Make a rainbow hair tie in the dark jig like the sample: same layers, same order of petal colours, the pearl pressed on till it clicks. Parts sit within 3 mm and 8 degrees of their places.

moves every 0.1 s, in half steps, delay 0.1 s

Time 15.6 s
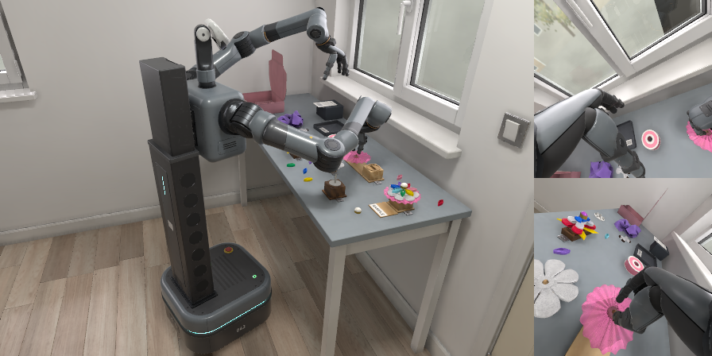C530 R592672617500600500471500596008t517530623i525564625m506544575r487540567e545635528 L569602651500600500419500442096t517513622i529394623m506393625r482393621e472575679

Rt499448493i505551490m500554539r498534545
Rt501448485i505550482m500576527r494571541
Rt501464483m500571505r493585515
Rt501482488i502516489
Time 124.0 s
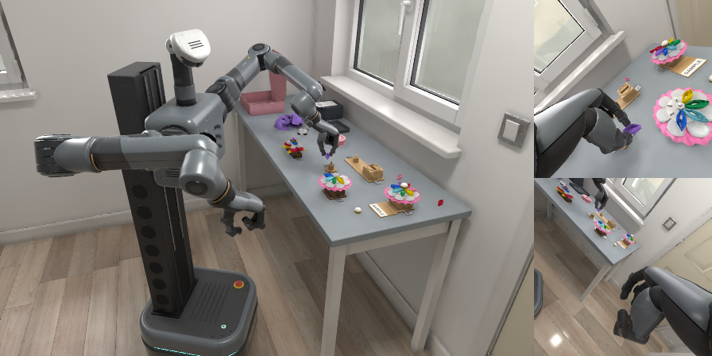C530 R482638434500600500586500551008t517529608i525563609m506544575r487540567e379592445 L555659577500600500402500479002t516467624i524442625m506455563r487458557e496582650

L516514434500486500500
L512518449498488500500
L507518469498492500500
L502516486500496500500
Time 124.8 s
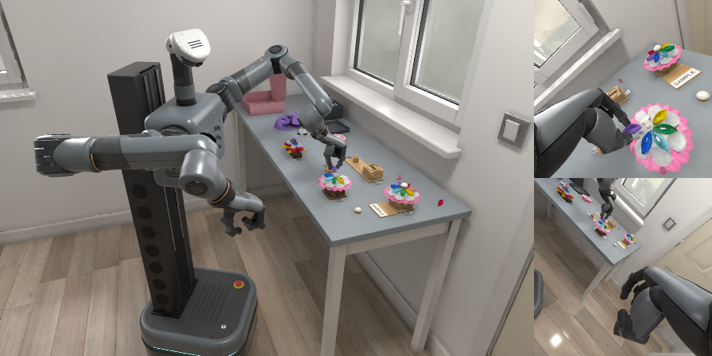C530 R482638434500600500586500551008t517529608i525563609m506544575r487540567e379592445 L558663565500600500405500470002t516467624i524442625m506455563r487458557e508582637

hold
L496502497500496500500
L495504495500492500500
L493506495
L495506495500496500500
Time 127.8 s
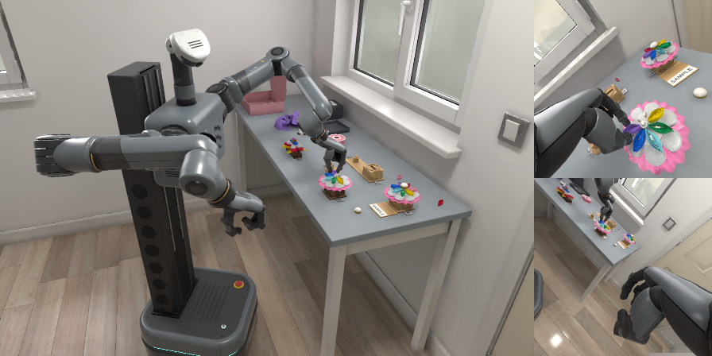C530 R482638434500600500586500551008t517529608i525563609m506544575r487540567e379592445 L558667564500600499404500471003t516468624i524442625m506455563r486457557e509584636

L498502500r500501500
Lt500501500i500498500
L500500500t500502500i500498500
Lt500504500i500497500
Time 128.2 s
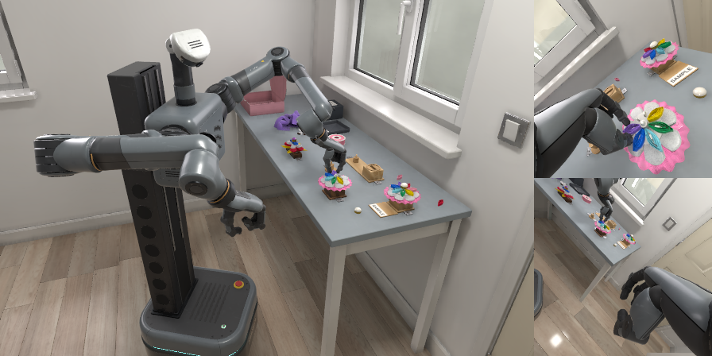C530 R482638434500600500586500551008t517529608i525563609m506544575r487540567e379592445 L558668564500600500404500471006t516470624i525440625m506455563r487458557e509584636

Li500497500m500500501
Lt501500500i500497500m500501505r500501505
Lm500502507r500502506
Lm500501507r500502506
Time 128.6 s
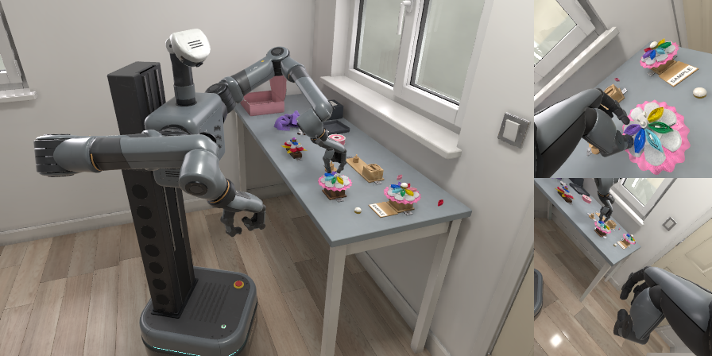C530 R482638434500600500586500551008t517529608i525563609m506544575r487540567e379592445 L558668564500600499404500471009t516471624i525436625m506456568r487459560e509584636

Lm500500506r500500505
Lm500499504r500500504
Lm500499503
L502498500r500500502
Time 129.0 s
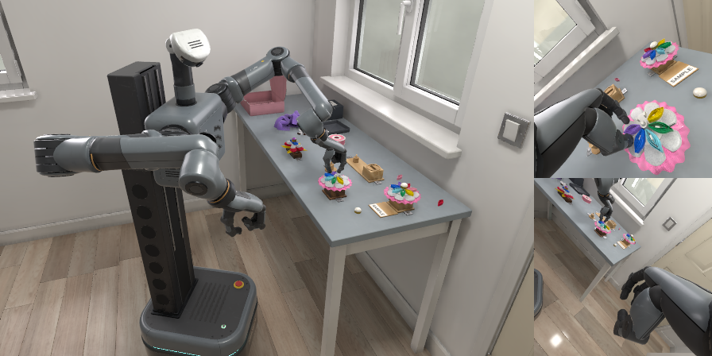C530 R482638434500600500586500551008t517529608i525563609m506544575r487540567e379592445 L558668564500600499404500471008t517471624i525436625m506456574r487460566e509584636

L502494502m500500501
L501488504
L499482504
L499474504
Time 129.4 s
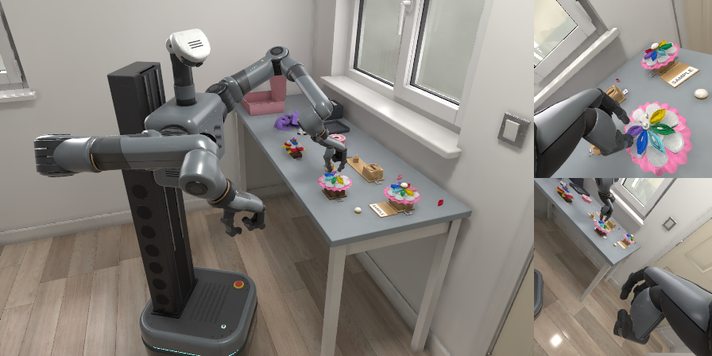C530 R482638434500600500586500551008t517529608i525563609m506544575r487540567e379592445 L558665565500600500404500471008t517471624i525436625m506456575r487460567e508583637

L499456504
L500436502
L500410500e474470510
L500390500
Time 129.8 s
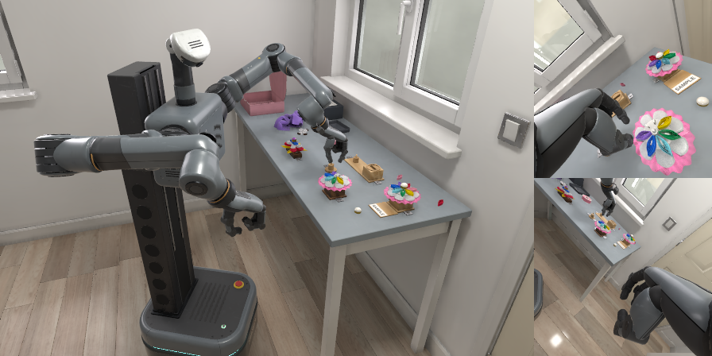C530 R482638434500600500586500551008t517529608i525563609m506544575r487540567e379592445 L558652565500600499404500471008t517471624i525436625m506456575r487460567e504579639

L500398500
L500426500
L500462500
L502486500
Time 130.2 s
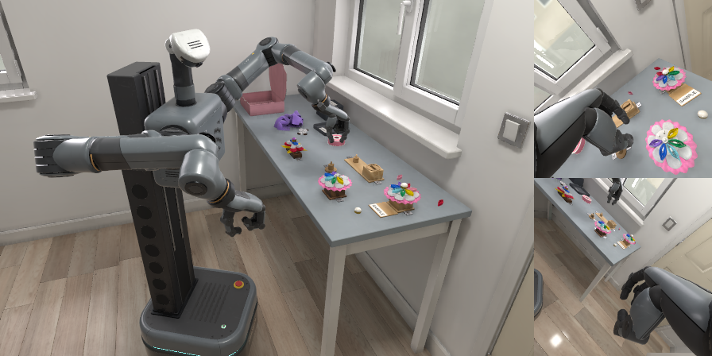C530 R482638434500600500586500551008t517529608i525563609m506544575r487540567e379592445 L558635565500600499404500471008t517471624i525436625m506456575r487460567e500575641

hold
hold
hold
B500500496
B501500486
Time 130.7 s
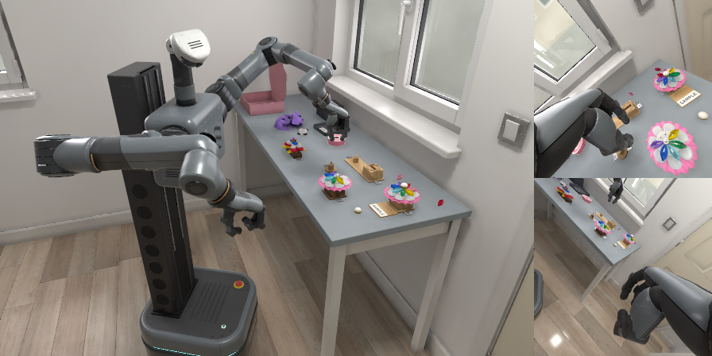C530 R482638434500600500586500551008t517529608i525563609m506544575r487540567e378592445 L558635565500600500404500471008t517471624i525436625m506456575r487460567e500575641

B502500472
R498500498 L499500496 B503500458
B503500446
Re498508498 B504500438
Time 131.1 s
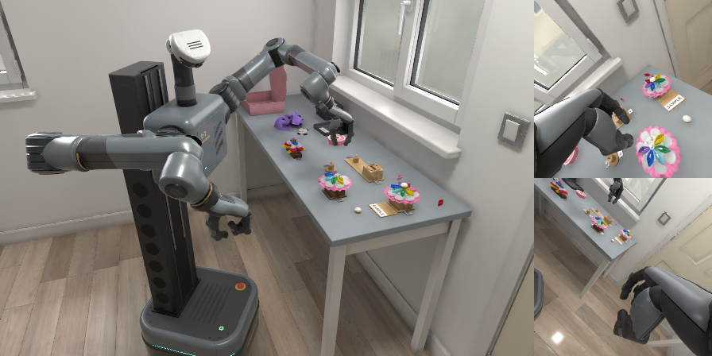C530 R467638426500600500592500539008t517529608i525563609m506544575r487540567e368592450 L560635545500600500401500484008t517471624i525436625m506456575r487460567e511575630

B505500431
Re498510498 L500500500 B505500426
R502502500 B505500423
B505500422
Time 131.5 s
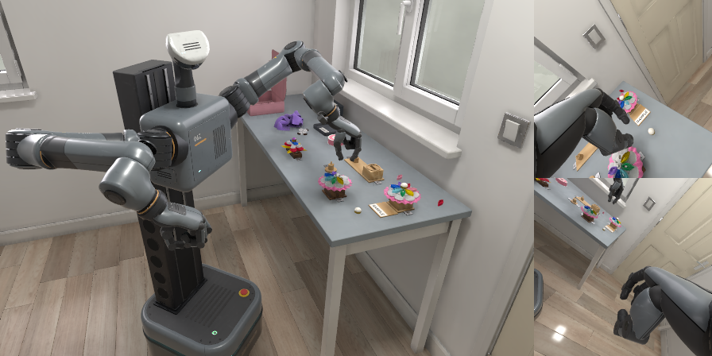C530 R444638418500600500598500521008t517529608i525563609m506544575r487540567e349594462 L559635518500600500400500503008t517471624i525436625m506456575r487460567e528575608

L498498498 B505500424
B505500427
B504500434
L502500502 B504500442
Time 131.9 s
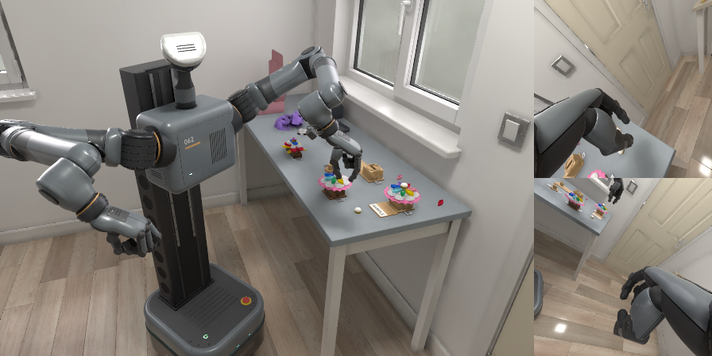C530 R417638415500600500600500499008t517529608i525563609m506544575r487540567e334594479 L550635488500600500403500525008t517471624i525436625m506456575r487460567e540575582

B503500453
R500498502e502492502 B502500465
Re503484505 L502500502 B501500478
L501500504 B501500491
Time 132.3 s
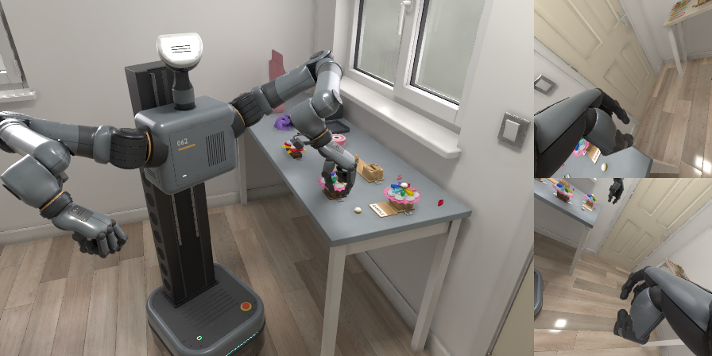C530 R402638417500600500599500488008t517529608i525563609m506544575r487540567e328592489 L543635473500600500407500536008t517471624i525436625m506456575r487460567e544575569

L501500504
L502500502
hold
R500500500
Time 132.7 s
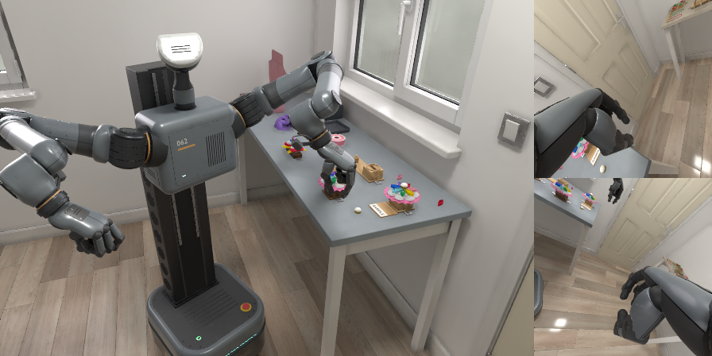C530 R402638417500600500599500487008t517529608i525563609m506544575r487540567e328592489 L543635474500600500407500536008t517471624i525436625m506456575r487460567e544575569

hold
hold
B502500498
B510500491
B521500480
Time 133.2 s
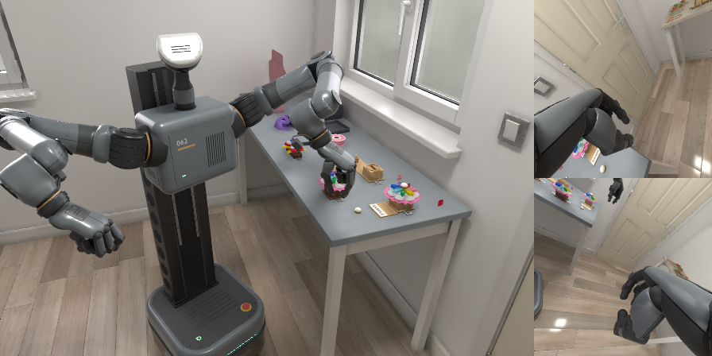C530 R402638416500600500599500487008t517529608i525563609m506544575r487540567e328592489 L543635472500600499407500536008t517471624i525436625m506456575r487460567e545575567

B533499468
R503504492 L504504490 B544498457
Re498508498 B553497450
B559497447
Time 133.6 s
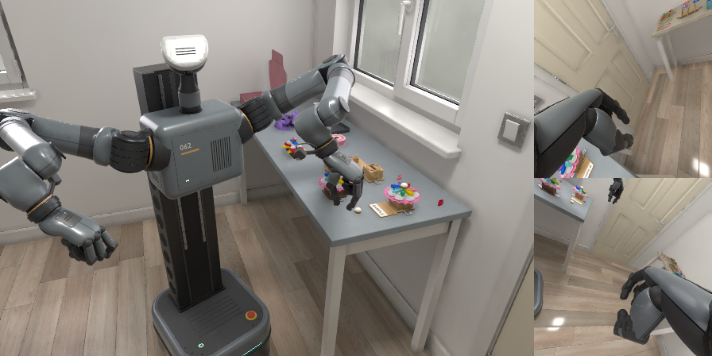C530 R399638407500600500597500477008t517529608i525563609m506544575r487540567e333593486 L545635449500600499411500545008t517471624i525436625m506456575r487460567e557575538

Re496512499 B563497444
B565496442
L498502500 B566496440
B563496444
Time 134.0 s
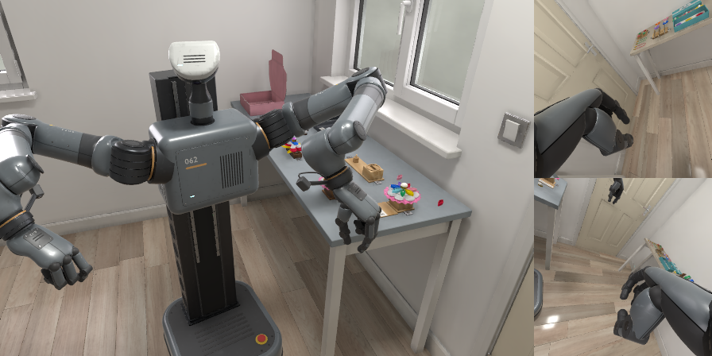C530 R391638391500600500592500461008t517529608i525563609m506544575r487540567e339594480 L542635407500600499420500560008t517471624i525436625m506456575r487460567e569575492

B558497450
B550498457
B541498464
Re504488501 B531499472
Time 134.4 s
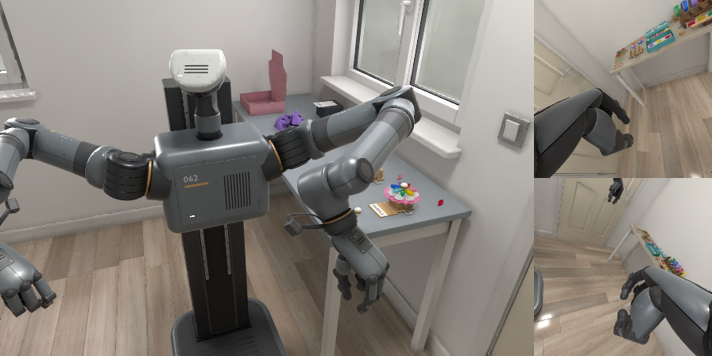C530 R381638377500600500585500447008t517529608i525563609m506544575r487540567e343594475 L533636369500600500431500572008t517471624i525436625m506456575r487460567e573575455

L501496506 B520499483
B508499495
B501499504
B499499512
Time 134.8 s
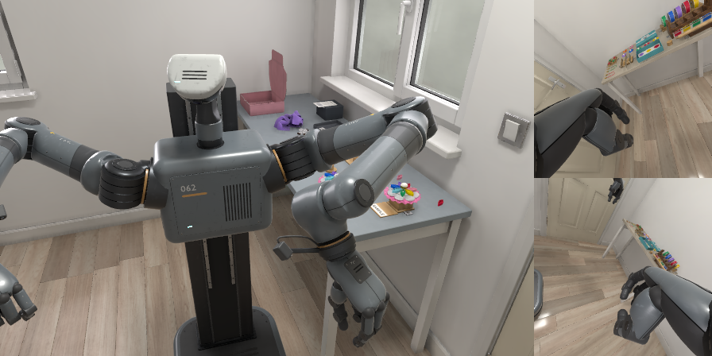C530 R379638374500600500583500444008t517529608i525563609m506544575r487540567e345593473 L531635362500600500432500574008t517471624i525436625m506456575r487460567e574575447

B500499520
B500499528
R503500496 L504502499 B500499536
B500499544
